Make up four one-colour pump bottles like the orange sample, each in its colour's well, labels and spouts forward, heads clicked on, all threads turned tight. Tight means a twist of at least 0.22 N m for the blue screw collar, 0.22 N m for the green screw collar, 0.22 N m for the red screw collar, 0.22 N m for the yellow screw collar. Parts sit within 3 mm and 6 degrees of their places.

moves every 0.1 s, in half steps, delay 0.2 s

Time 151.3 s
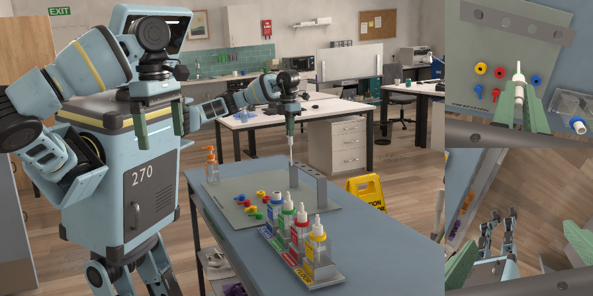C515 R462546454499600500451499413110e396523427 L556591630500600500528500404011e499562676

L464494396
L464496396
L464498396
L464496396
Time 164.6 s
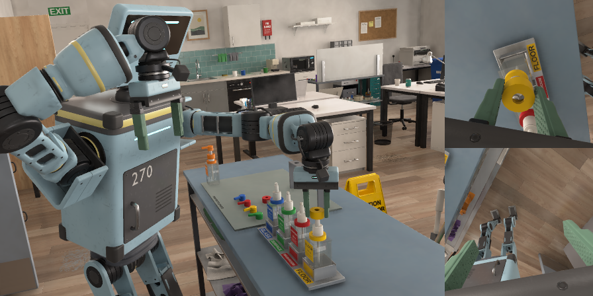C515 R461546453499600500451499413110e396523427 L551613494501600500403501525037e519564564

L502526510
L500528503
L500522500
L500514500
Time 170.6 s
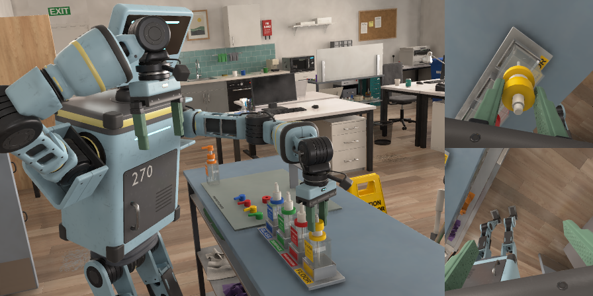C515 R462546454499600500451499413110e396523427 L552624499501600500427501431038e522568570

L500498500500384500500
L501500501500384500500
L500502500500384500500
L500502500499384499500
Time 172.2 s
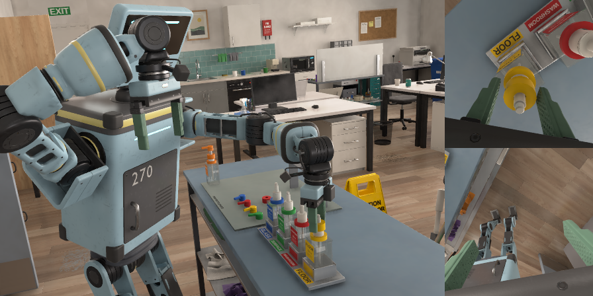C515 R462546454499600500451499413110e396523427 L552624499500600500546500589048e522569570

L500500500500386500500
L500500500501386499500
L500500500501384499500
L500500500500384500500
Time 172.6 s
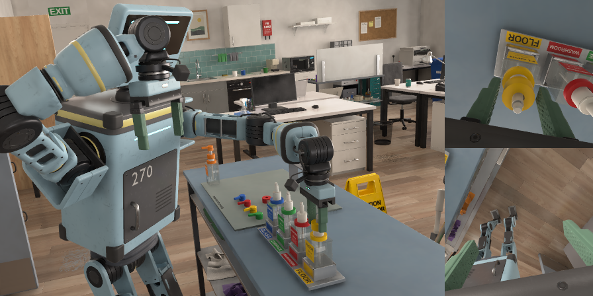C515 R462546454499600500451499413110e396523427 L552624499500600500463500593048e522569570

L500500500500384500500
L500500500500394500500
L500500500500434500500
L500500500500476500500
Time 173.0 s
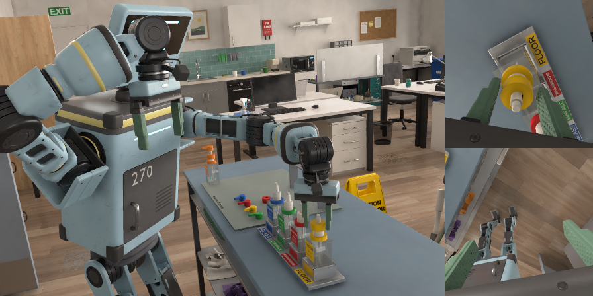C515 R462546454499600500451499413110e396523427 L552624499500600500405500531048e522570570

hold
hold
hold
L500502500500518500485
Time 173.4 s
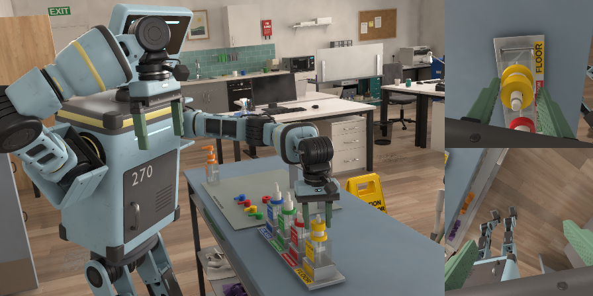C515 R462546454499600500451499413110e396523427 L552624499500600500400500502048e522570570

L501502499500538500500
L503500500500570500500
L503500500500598500500
L501500499500608500500
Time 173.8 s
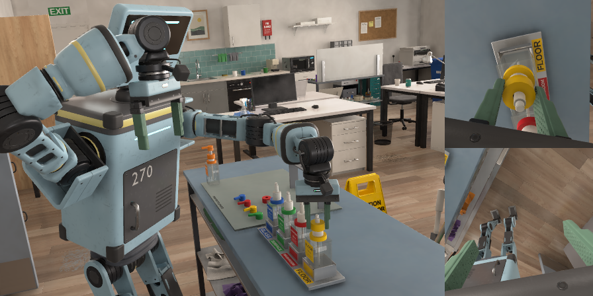C515 R462546454499600500451499413110e396523427 L552624499500600500402500522037e522570570

L501500499499612501495
L501500499497612500500
L500500497497612500500
L499500499499612499500
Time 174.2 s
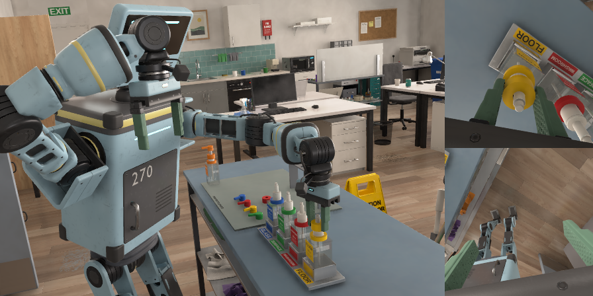C515 R462546454499600500451499413110e396523427 L552624499499600501450499586037e522569569

L500500500499612499500
L501500499500612500500
L501500499499612501500
L499500499499612501500
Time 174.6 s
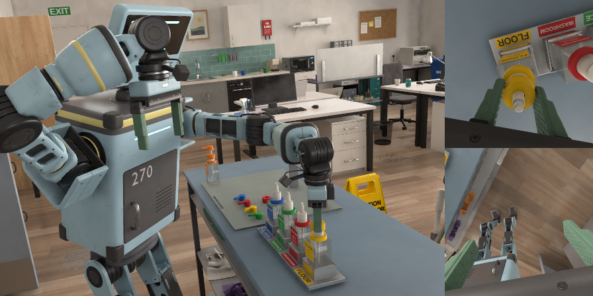C515 R462546454499600500451499413110e396523427 L552625499500600500531500595037e522569570

L500500500499612501500
L500500500499612501500
L499500499499612501500
L499500499500612500500
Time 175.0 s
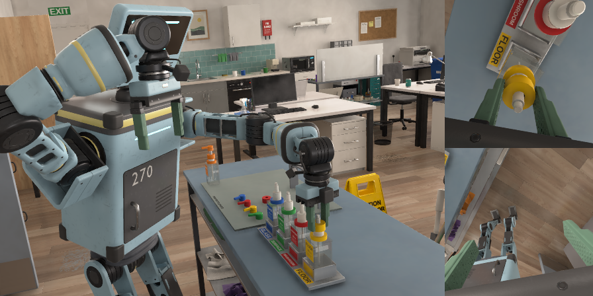C515 R462546454499600500451499413110e396523427 L553625499500600500592500540037e522569569

L500500500500612500500
L500500500499612501500
L500500500499614501500
L500500500500612500500
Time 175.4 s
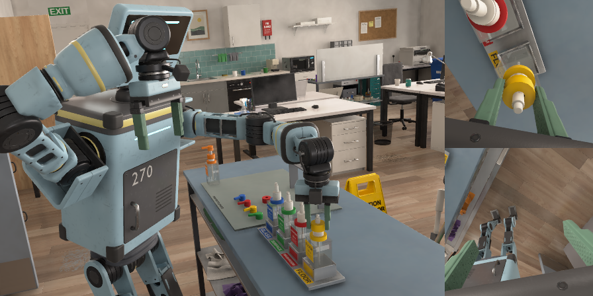C515 R462546454499600500451499413110e396523427 L552625498500600500591500458037e522569570

L500500500500612500500
L500500500500612500500
L501500499500612500500
L501500499500612500500
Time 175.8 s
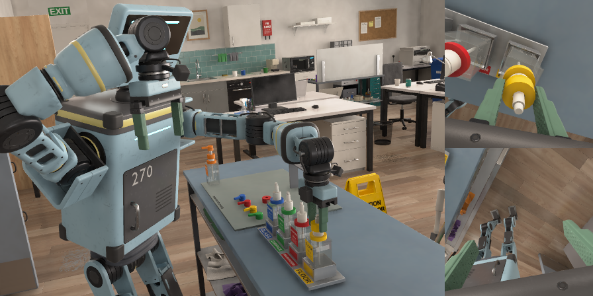C515 R462546454499600500451499413110e396523427 L552625499500600500528500404037e522568570

L500500500499614501500
L500500500499614501500
L499500499500604500500
L499500499500564500500
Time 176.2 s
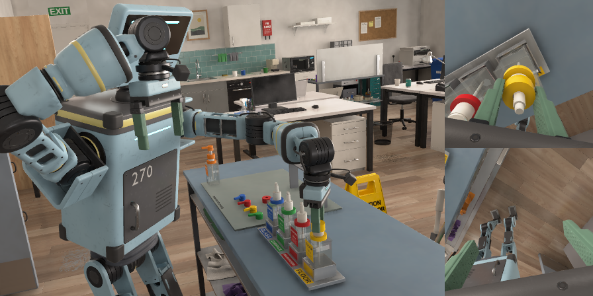C515 R462546454499600500451499413110e396523427 L552625499500600500447500415037e522568569

L500500500500524500500
hold
hold
hold
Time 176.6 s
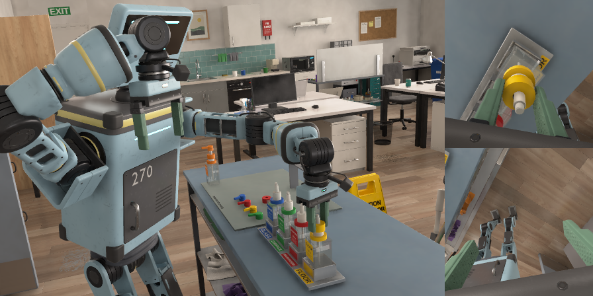C515 R462546454499600500451499413110e396523427 L552625499500600501418501443037e522568569

L500500500499452499510
L500500500499404499500
L500500500500386500500
L500500500500384500500
L500500500500384500500
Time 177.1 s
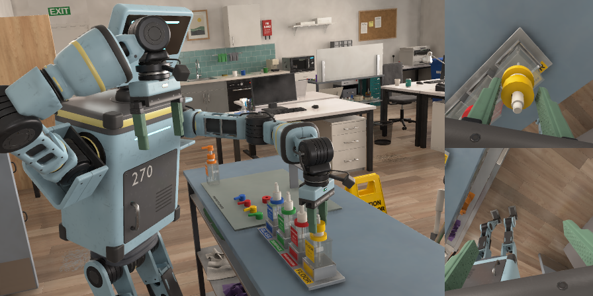C515 R462546454499600500451499413110e396523427 L552625499501600500443500418047e522568570

L500500500500384500500
L500500500500384500500
L500500500500384500500
L500500500500386500500
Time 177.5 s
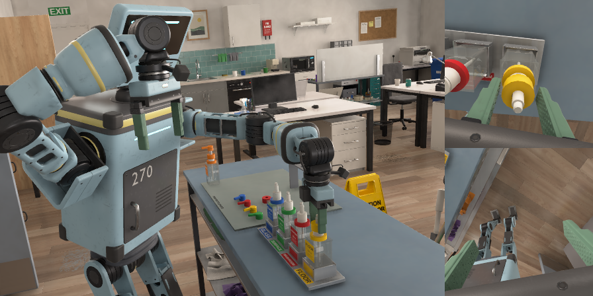C515 R462546454499600500451499413110e396523427 L552625499500600500526500403047e522568570

L500500500500386500500
L500500500501384499500
L500500500501384499500
L500500500500386500500
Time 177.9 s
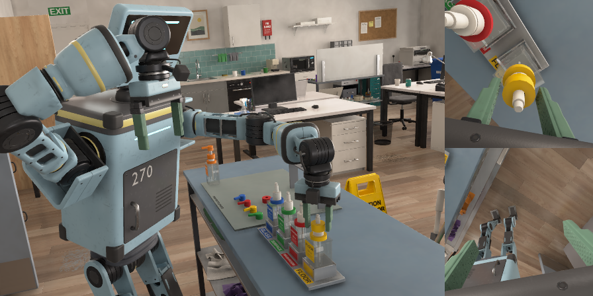C515 R462546454499600500451499413110e396523427 L552625499500600500590500457047e522569570

L500500500500386500500
L500500500501384499500
L499500499501384499500
L499500499499384499500
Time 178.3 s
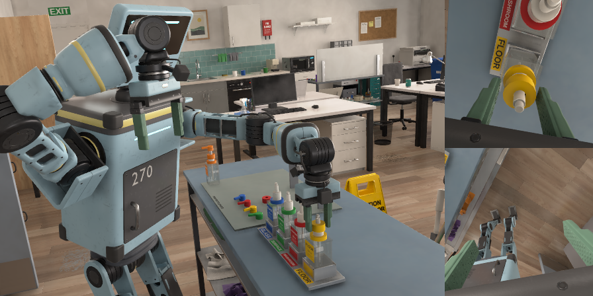C515 R462546454499600500451499413110e396523427 L552625499500600500591500542047e522569569

L500500500499384499500
L501500501500386500500
L500500500500386500500
L500500500500384500500
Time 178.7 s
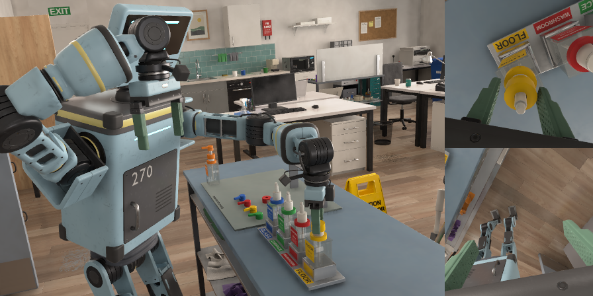C515 R462546454499600500451499413110e396523427 L552625498500600500526500597047e522569570

L500500500500384500500
L500500500501384501500
L500500500501384501500
L500500500501384499500
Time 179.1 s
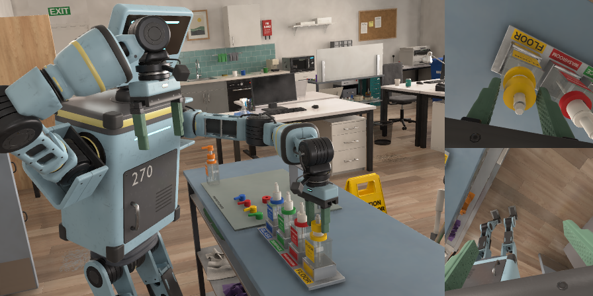C515 R462546454499600500451499413110e396523427 L552625498500600499443501582047e522570570

L500500500501394499500
L500500500500434500500
L500500500500476500500
hold
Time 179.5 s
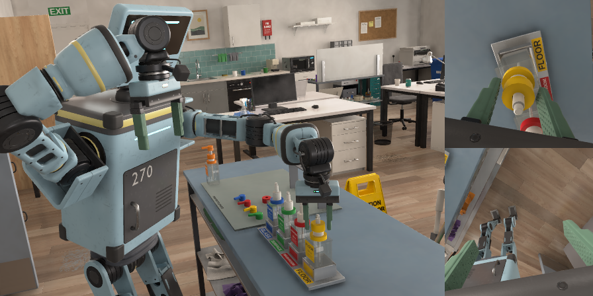C515 R462546454499600500451499413110e396523427 L552625498500600500401500512047e522570569

hold
hold
L500500500500518500485
L500500500500540500500
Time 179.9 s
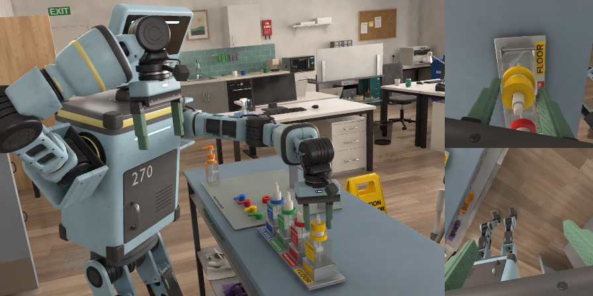C515 R462546454499600500451499413110e396523427 L552625499500600500400500501047e522570569

L500500500499570501500
L501500501499596501500
L500500500500610500500
L500500500500612500500
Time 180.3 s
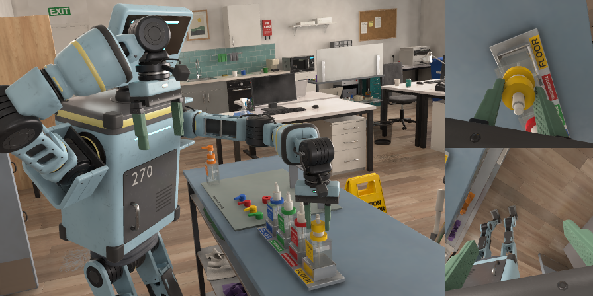C515 R462546454499600500451499413110e396523427 L552625499500600500408500540037e522570570

L501500499500612500500
L501500499500612500500
L501500499499612499500
L501502499497612500500
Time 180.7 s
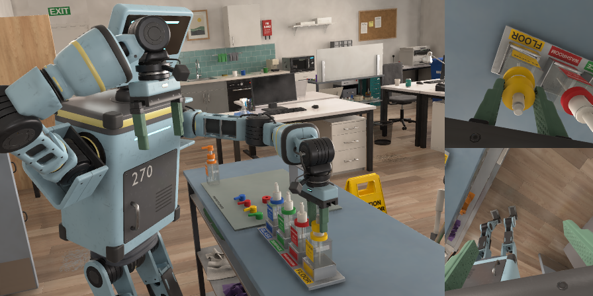C515 R462546454499600500451499413110e396523427 L552625499500600501468499595037e522570569

L501502499499612501500
L501502499500612500500
L499502499499612499500
L500502500497612500500
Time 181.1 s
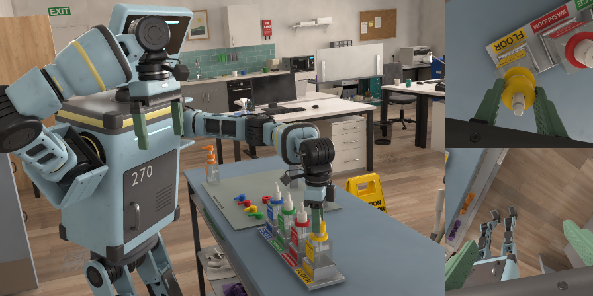C515 R461546454499600500451499413110e396523427 L552625499500600501559499581037e522569569

L501502499499612501500
L501502499499612501500
L499502499499612501500
L499502499500612500500
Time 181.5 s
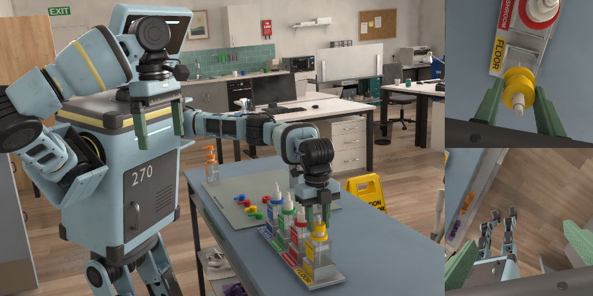C515 R462546454499600500451499413110e396523427 L553625499500600500600500509037e522569570

L500502500500612500500
L500502500500614500500
L500502500500612500500
L501502499501612501500
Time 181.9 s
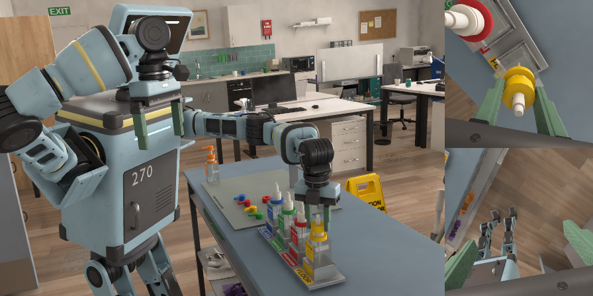C515 R462546454499600500451499413110e396523427 L552625499500600500580500440037e522569570

L501502499501612501500
L500502500500612500500
L500502500500612500500
L500502500499614501500
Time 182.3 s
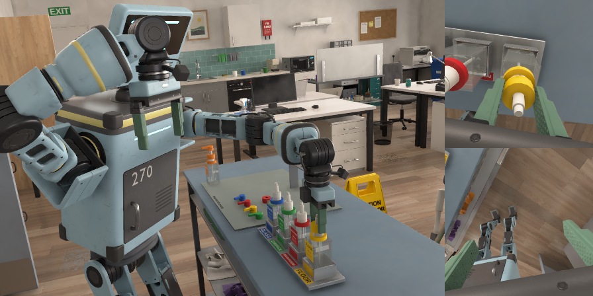C515 R462546454499600500451499413110e396523427 L552625499500600500508500400037e522569569

L500502500500612500500
L499500499500604500500
L500500500500566500500
hold
